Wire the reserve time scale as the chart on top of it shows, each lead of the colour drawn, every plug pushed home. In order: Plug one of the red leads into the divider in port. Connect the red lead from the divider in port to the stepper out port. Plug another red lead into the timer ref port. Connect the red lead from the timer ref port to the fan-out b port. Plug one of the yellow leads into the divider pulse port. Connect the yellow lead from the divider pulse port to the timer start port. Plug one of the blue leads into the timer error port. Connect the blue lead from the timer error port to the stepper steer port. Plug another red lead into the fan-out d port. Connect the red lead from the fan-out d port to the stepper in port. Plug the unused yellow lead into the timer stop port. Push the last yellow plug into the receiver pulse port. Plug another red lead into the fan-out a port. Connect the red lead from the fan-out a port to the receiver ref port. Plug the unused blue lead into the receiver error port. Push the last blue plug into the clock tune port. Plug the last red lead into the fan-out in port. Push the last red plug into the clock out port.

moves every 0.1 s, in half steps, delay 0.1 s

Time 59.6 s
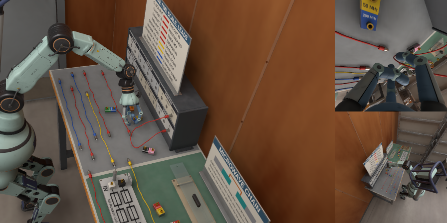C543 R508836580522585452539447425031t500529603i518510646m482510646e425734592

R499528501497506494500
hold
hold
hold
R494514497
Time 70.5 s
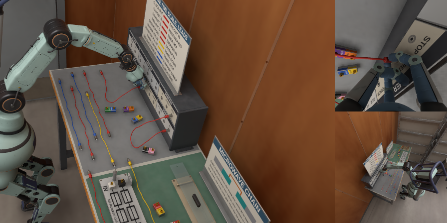C543 R518826640543589517583454533018t500528601i511495640m489496640e421732597

R514502506
R514502506t500501501
R516500507
R517500508i482507493m519506492
R516500507
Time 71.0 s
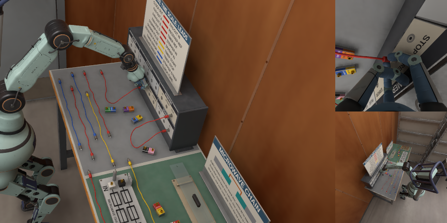C543 R519826641542589517583454533019t500528602i510494639m489494639e422733598

Rt500499496i481506492
Rt500497498
R506500503t500500496
R496502499t500501500
R489502494t500502501
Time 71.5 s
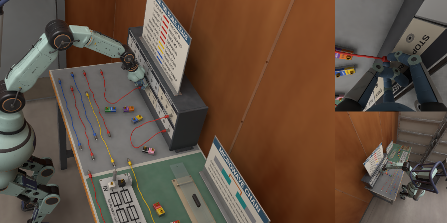C543 R519826641543589517582454533018t500526599i510493639m489494639e422733598

R486502494t500501502i481504491m519504491
Rt500501503i481500489m519499489
Ri481497488
hold
hold
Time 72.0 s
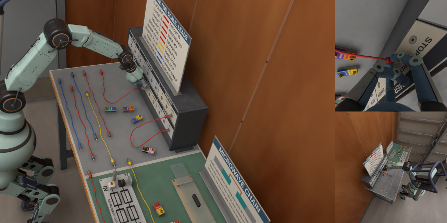C543 R517827640543589518582453533017t500528602i510500642m489501642e420732597

hold
hold
hold
Rt500500499i500502498m501502497
Ri508505499m492505499
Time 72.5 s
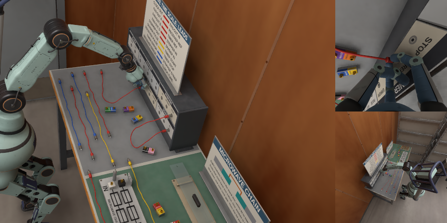C543 R517827640543589517582454533017t500528602i510500642m489501642e420732597

Rt500500501i508505499m492505499
Rt500500501i509504498m491504498
Ri508506503m493505503
Ri502505505m498504505
Ri497503504m503502504
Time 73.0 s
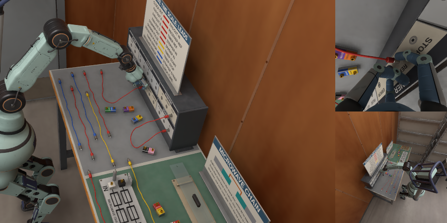C543 R517827640543589518582454533033t500528602i521508642m479508641e420732597

Rt500500498i497501503m503501503
Rm502501502
hold
Ri499500501
Rt500500501
R499498499
R490486496t500500502
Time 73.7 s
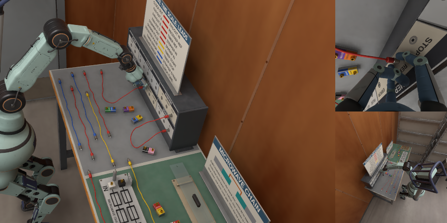C543 R517827640543589518582454533031t500529601i518510646m482510646e420732597

R480474492500498500500
R459468488499488501500
R441474489496476504500
R439488508494468506500
R444504529496464507500
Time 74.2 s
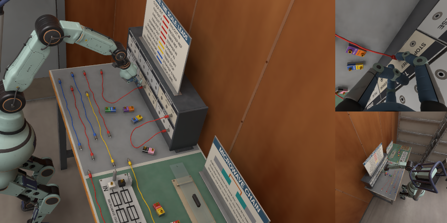C543 R507820638539589521578455543031t500529603i518510647m482510646e413726593

R448512541497464506500
R451512544499462504500
R452512546501460504500
R455512546501462504500
R457514547503462503500
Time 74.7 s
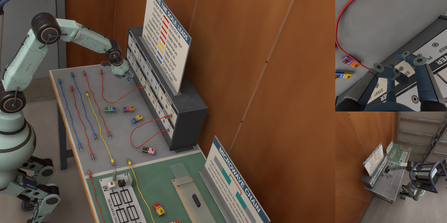C543 R493823650527591531560459569031t500529603i518510647m482510646e409725594

R457514547504462501500
R457514547504462501500
R457516547504462501500
R458516548507462501500
R459516547508464500500
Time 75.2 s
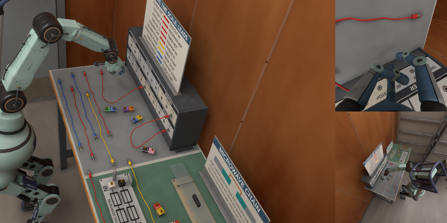C543 R480827664513590541532457584031t500529603i518510647m482510646e410726597

R457518547508464500500
R455520548508462500500
R458522548510462498500
R459526547511464497500
R459530547513464498500
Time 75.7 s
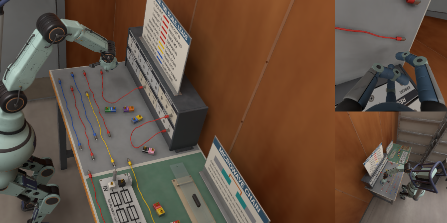C543 R469833677498586550501450586031t500529603i518510647m482510646e413729602

R459536544513466498500
R471540533510474498500
R482538521506482500500
R493524510504490501500
R497510503
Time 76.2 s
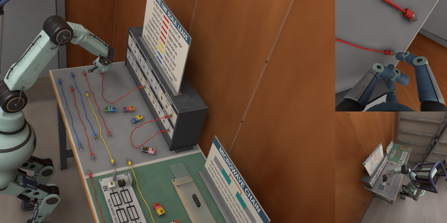C543 R460842687486582555480443580031t500529603i518510647m482510646e418735608

hold
hold
R503512500
R503526500
R503528500
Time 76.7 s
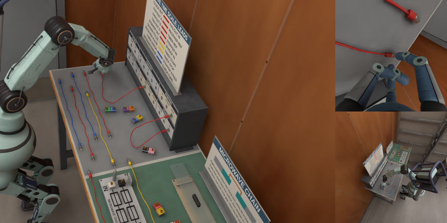C543 R461845687485582556480442579031t500528603i518510647m482510646e419736609

R500524500
R500518500
R500514500
hold
hold
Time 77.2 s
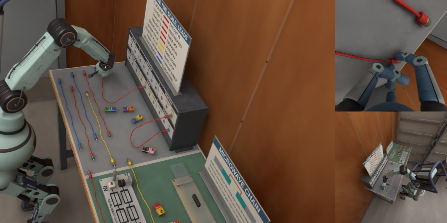C543 R461850687485582556480442579031t500529603i518510647m482510646e422739611

Ri500501500m500500501
hold
hold
R500500500
R500498500
hold
Ri500499500
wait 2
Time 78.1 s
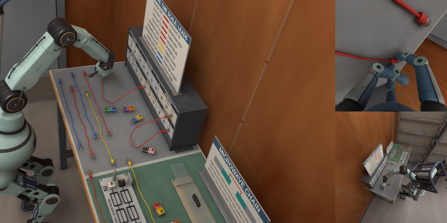C543 R461850687485582556480442579031t500529603i518510647m482511647e422739611

Ri492495500m508495500
Ri482490490m518490490
Ri482490490m518490490
Ri483491489m517490489
Ri481495488m518493488
Ri480497488m519495488
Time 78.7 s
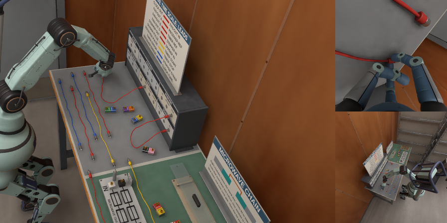C543 R461849687485582556480442579018t500529603i511501643m488503644e422739611

Ri481498489
Rt500500498i481499489
hold
Rt500500499
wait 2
R500490500
R501476499499504499500
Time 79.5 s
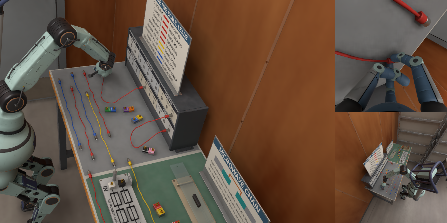C543 R461849687485582556480442579018t500529601i510501642m488502643e422739611

R503460494497510500500
R504444490496514501500
R514430480493522501500
R524422467492530500500
R529424459492534500500
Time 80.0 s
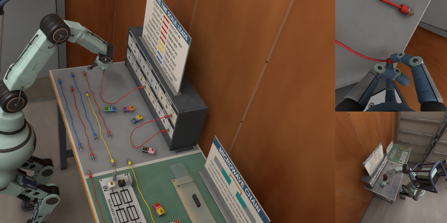C543 R463835683493584554492446584018t500529601i510501642m488502643e415732606

R532434453493536501500
R535444453494536500500
R538450450494536500500
R536458449494536500500
R538462447494536500500
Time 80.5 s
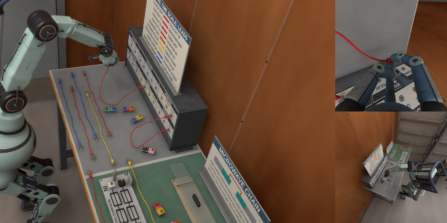C543 R473819670510587549521450584018t500529601i510501642m488502643e406724595

R536466449494534500500
R538468447494536500500
R538470447496536499500
R539470449497536500500
R538474450499536499500
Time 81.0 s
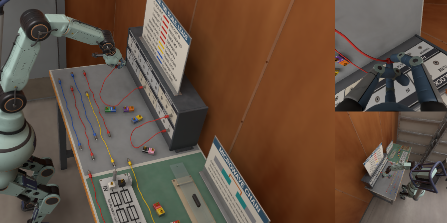C543 R483810655525588540548453574018t500529601i510501642m488502643e400720589

R539474452497536497500
R541474450499536496500
R541476450500536497500
R542476452501536496500
R545478457501536496500
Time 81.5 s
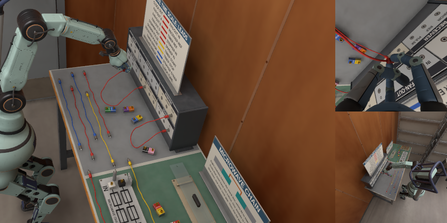C543 R494803641538588529569452554018t500529601i510501642m488502643e398719587

R552488467501536496500
R558500478501534496500
R555510495501526499500
R545514511501516499500
R533510515501508499500
